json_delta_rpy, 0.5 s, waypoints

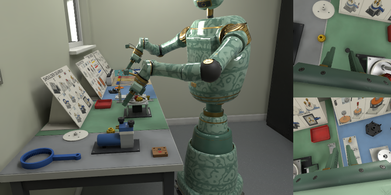R 475 -343 1029, 55 -14 -82, -24 -97 0, 23. L 599 121 940, 56 -19 -80, -33 -94 -1, 39. Base. Camera 821 1164 1268, -29 -92 -28, -95 31 -3

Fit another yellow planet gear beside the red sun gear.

{"right": {"position": {"x": 0.0, "y": -0.1, "z": -0.1}}, "left": {"position": {"x": 75.1, "y": 70.2, "z": -54.4}, "rotation": {"roll": -1.0, "pitch": -2.4, "yaw": 16.1}}, "base": {"forward": 0.0, "left": -0.1, "turn_left": 0.0}}
